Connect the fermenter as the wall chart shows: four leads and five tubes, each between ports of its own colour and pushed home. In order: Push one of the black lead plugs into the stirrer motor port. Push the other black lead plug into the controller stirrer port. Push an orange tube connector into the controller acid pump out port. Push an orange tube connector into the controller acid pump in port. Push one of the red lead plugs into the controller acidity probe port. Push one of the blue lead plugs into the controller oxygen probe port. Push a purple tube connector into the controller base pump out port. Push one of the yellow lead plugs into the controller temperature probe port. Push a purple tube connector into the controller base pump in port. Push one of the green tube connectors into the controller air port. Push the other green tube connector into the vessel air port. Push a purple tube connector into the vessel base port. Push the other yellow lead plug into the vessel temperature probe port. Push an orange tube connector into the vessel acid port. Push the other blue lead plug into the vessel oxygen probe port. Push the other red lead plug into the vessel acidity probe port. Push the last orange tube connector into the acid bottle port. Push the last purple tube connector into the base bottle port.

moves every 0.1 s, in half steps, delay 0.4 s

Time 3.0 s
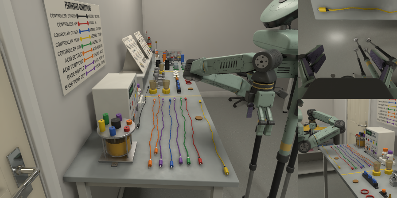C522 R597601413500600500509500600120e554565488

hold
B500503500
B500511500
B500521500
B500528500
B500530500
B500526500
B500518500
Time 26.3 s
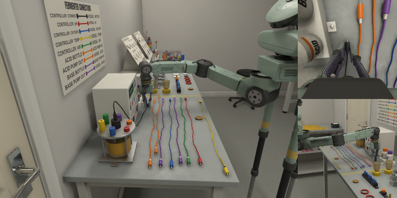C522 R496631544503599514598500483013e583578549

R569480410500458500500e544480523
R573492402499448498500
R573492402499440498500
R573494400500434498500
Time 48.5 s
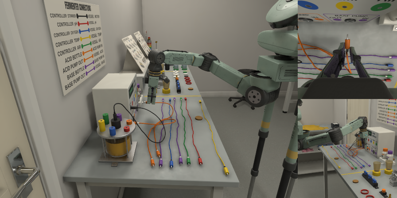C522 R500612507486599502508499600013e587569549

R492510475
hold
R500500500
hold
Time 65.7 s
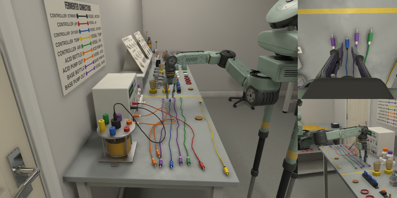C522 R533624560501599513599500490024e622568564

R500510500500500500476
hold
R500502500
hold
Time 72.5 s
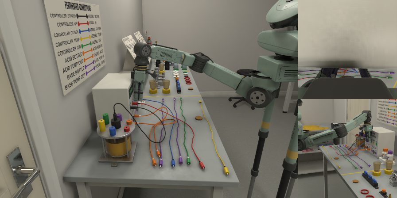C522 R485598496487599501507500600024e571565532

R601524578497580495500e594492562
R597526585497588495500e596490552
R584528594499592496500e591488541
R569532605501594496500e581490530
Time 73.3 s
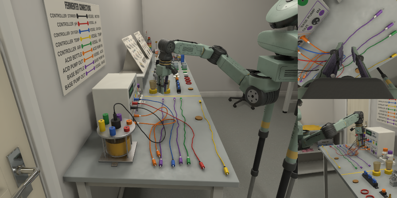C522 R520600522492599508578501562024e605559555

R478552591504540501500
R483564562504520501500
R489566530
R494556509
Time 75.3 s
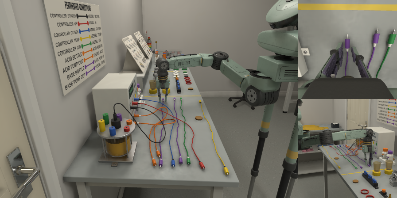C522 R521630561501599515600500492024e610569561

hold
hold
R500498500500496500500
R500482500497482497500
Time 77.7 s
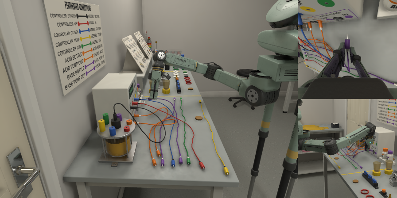C522 R504613525481587454507548587013e601587562

R484522457498502500500
R491510477
hold
hold
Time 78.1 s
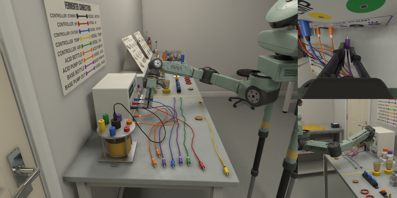C522 R496619508479584449506553585013e594593559

hold
hold
hold
R498500501
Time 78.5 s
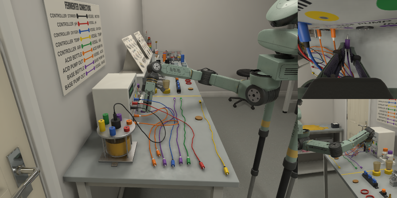C522 R494622504479583449507553584013e591595557

R495500503500498500500
R491500502500496498500
R489500502
R487500501
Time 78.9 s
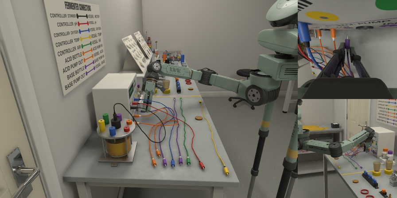C522 R494621504479583449507553584013e591595557

R487500501
R487500501
R487500501
R489500502
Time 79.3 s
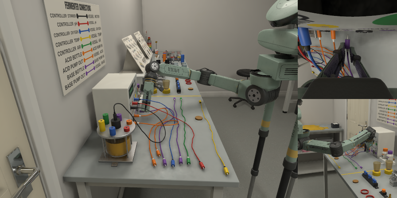C522 R492622504481584449506553584013e589594556

R487500501
R487498501
R485500501
R485500501
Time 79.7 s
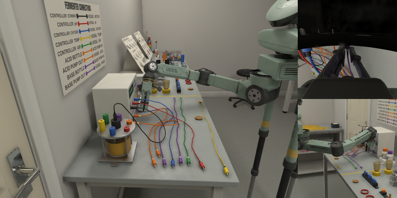C522 R490622505481584449506553584013e587594554

R484500500
R479500501
R477500501
R500500500500500500500
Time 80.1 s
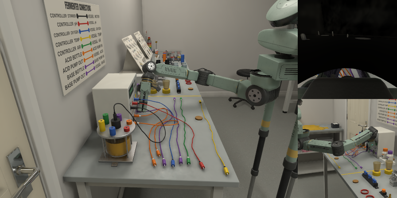C522 R488622505482584449506553585013e585594553

R500500500500500500500
hold
R500500500
hold
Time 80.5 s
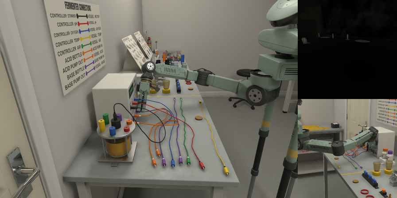C522 R487622505480584449506553585013e584594553

hold
R496500499
R494500501
hold
R494500501500498502511
hold
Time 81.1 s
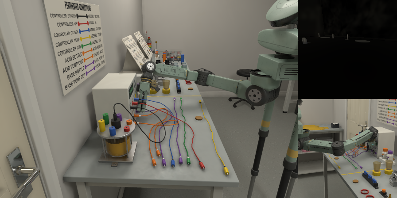C522 R487622505481584449506553584013e585594553

R494500501500500500500
hold
R499494504
R515474516
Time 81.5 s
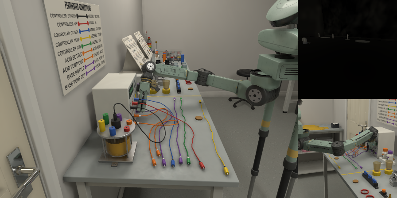C522 R487622505480583449506553584015e584594553

R534450531501498496500
R563438544502506492500e548462530
R587442550503514486500
R609454553510530478500
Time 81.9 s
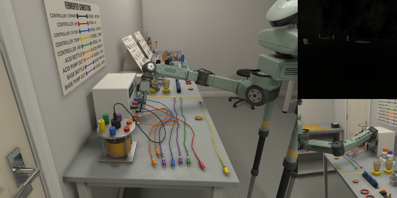C522 R487621505479583449506553584024e585595553

R617468551511544470500e594452537
R622474550515556464500e600440530
R624478550517564463500e602432521
R624482550521568464500e602424510
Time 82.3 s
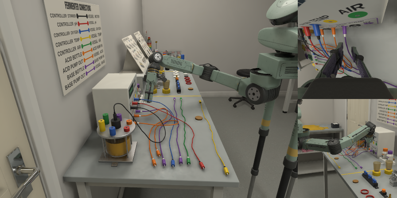C522 R500609514481586452515551585024e594588559

R627492553523576464500e607424501
R625500553524578471500e611428492
R627506553526578476500e615432483
R628514551526574479500e611452482
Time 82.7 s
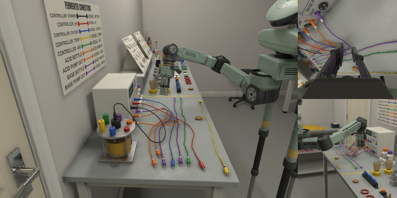C522 R525604524485594469558533574024e614577565

R626520551525570483500e604484486
R623526552523564489500e607496483
R617530551522554493500
R595546539515536496500
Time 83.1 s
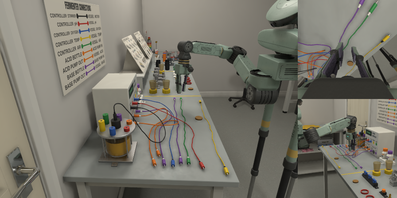C522 R550604535493599493593509536024e637563564

R568562527507518498500
R536566513502508499500
R514556503e510520502
R502534499e500506502
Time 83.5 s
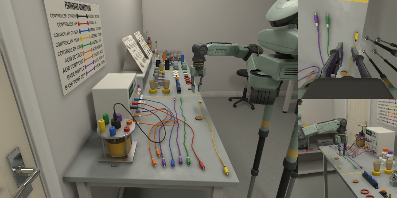C522 R575609545499599510600501496024e660560560

hold
hold
hold
R500510502
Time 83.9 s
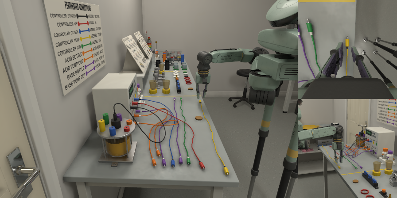C522 R581622548501599512600501490024e669566559

R499522504502498499500
R499530504
R500530502
R500526500
R500522500
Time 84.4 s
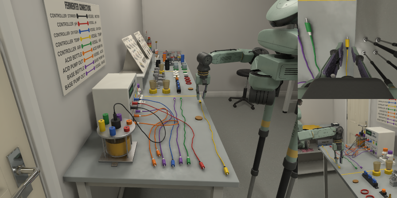C522 R581623548501599512600501490024e669566559

R500514500
R500510500500500500476
hold
hold
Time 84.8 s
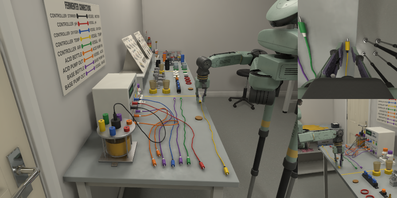C522 R581629548501599513600500491024e669568560

R502502500500500500500
hold
hold
R500498500500498500500
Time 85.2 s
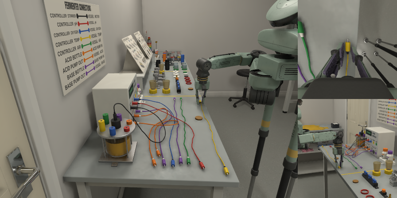C522 R581631548501599513600500491017e668569561

R500474500500486498500
R498444500500472498500e504480493
R494416492501450496500e498474493
R485404484501434496500e484478498
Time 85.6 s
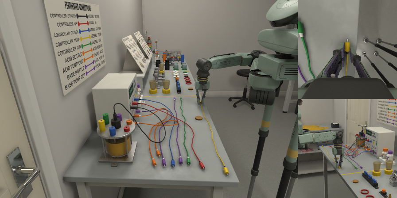C522 R581631548501599513600501491013e669570561

R477406476501422494500e468486507
R472414471502416492500e456488510
R469418468504414493500e448490512
R467420467504414493500e444488511
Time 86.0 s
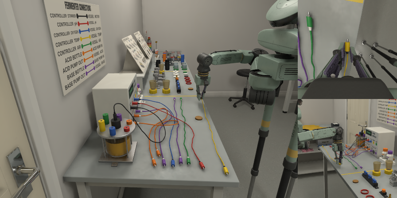C522 R581621548499599514599499510013e669567560

R461422466504414493500e434486511
R449424465504416493500e437460497
R426438464503422495500e421456493
R406450463502428499500e395480501
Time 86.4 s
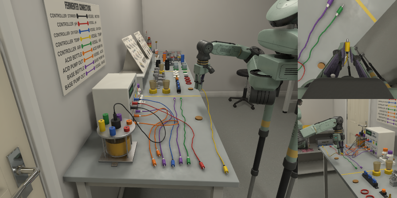C522 R576602542496599514578495563013e661564561

R390478469500454502500e384504505
R384502476497480503500e391504498
R381520480495496505500e400502490
R383530482494500507500e410508489
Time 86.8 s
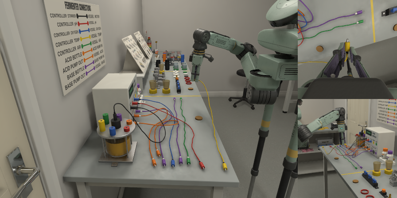C522 R565587535493599513530490595013e648557561

R381536483494500507500e409516486
R382536484494500507500e410518482
R381536483495500505500e407520476
R383536482495500505500e409520470
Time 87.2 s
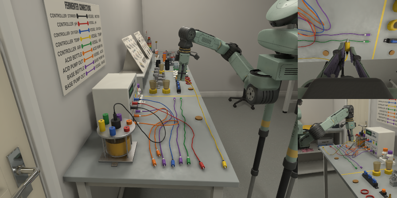C522 R543585530490599509508492599013e625557561

R385534474495500503500e408520461
R393532464495502503500e412518456
R416526447e424512455
R439518436e442506459
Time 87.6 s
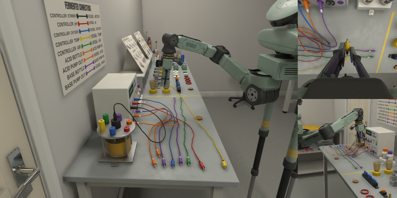C522 R516593526487599504508497600013e601561555

R463508440e460500468
R478504454
R490502473500500502500
hold
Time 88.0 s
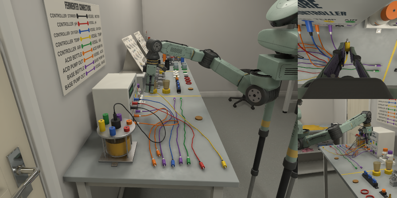C522 R498598519487599501508500600013e587564548

hold
hold
R498502501
R493502502500496498500
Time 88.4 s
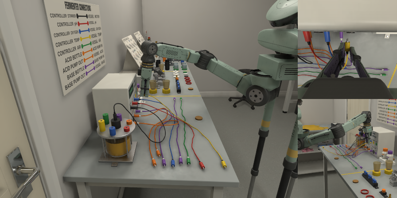C522 R492599509486599501508500600013e581563543

R489502503
R489502502
R489500502500500500500
R487500501
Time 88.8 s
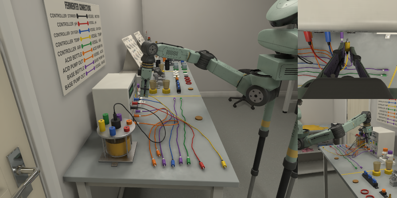C522 R492600509486599501508500600013e580564542

R487500501
R487500501
R489500502
R487500501
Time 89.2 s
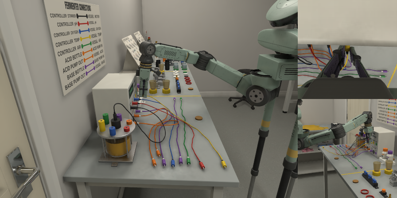C522 R490600509486599501506500600013e579564541

R485500501
R484500500
R481500502
R479500501
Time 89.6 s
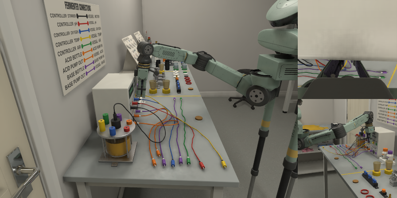C522 R488600510487599501506500600013e577565540

R479500501
R479500501
R498502500500500500500
R500502500499500504500
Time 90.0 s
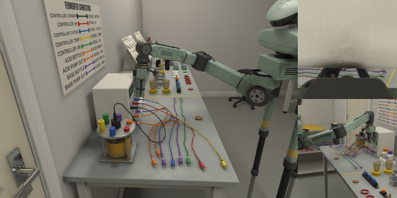C522 R486600510488599501506500600013e575565538

hold
hold
hold
hold
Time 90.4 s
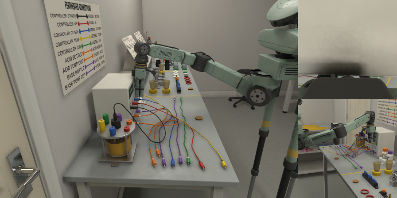C522 R485600510489599501506500600013e574565536

R500500500500500500511
R500500500501500502500
hold
hold
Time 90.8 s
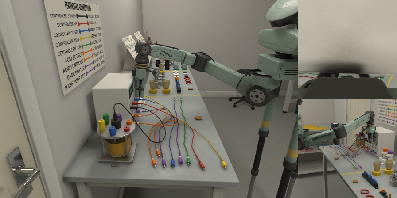C522 R485600510488599500506500600013e575565538

R500498498
R513478499
R528456503498502500500
R557460520498516500500e544476531
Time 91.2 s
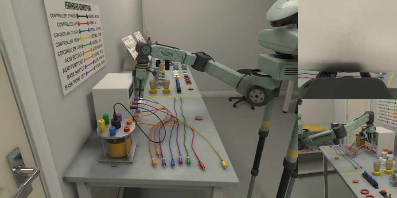C522 R485600510487599501506500600024e575565538

R585482541499534498500e571480554
R601508557499554496500e591490567
R602518562497568495500e592494561
R603524566497582495500e594490554
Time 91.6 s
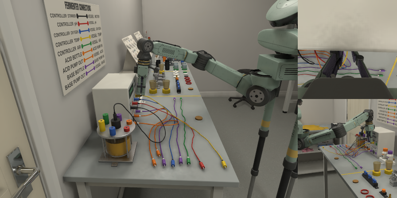C522 R489594510486599500507500600024e577563539

R601524568499588496500e594488543
R596526572499594496500e592486535
R592528580500596498500e592486526
R579530589502592499500e584488520
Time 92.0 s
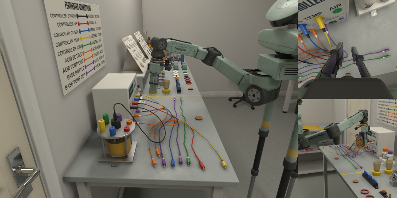C522 R509596521489599505546501589024e594560551

R569534597504586499500e576494516
R554538601504574501500e561502513
R544544599504562501500e551510512
R532554582504542501500e538520513
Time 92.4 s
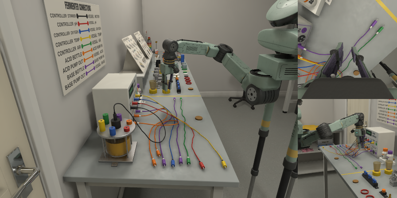C522 R528601537495599510591501542024e613558558

R520564554502518500500e523526514
R508564527500504500500e511528513
R502554509e504522509
R500532500
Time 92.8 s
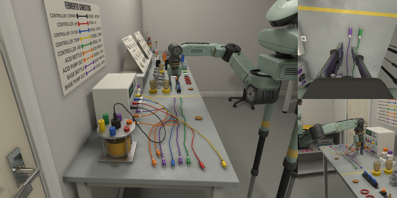C522 R539609557500599514600501493024e627558561

R500512500
hold
R500500500
hold
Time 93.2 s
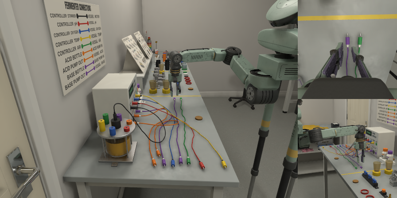C522 R541621562501599514599501489024e630563564

R500510502502498500500
R501520504502496500500
R501530504
R501530502
R500526500
R498522500
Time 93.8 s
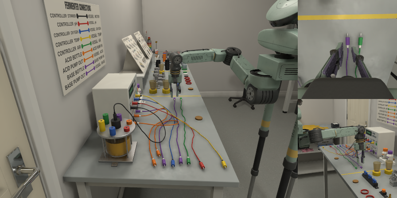C522 R541623562500599515599501490024e630564564

R498516500
R500510500500500500476
hold
hold
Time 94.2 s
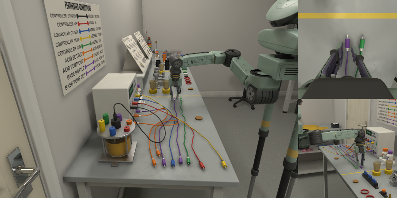C522 R541628563500599515600501491024e631567565

hold
hold
hold
R500498500
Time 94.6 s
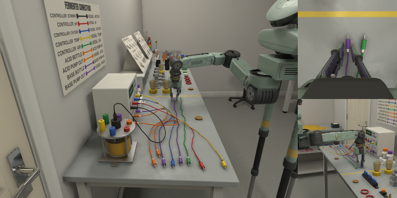C522 R541631563500599515600501491017e630568566

R500476500
R497448497500498500500e498472491
R475434484498484500500e478472489
R450442467494466499500e453484489
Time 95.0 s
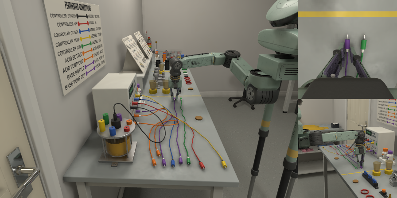C522 R541631563500599515600501491013e630568566

R434464457492444500500e444504493
R430482456489426502500e445518497
R438494460491418504500e452530501
R441496461490416506500e459532500
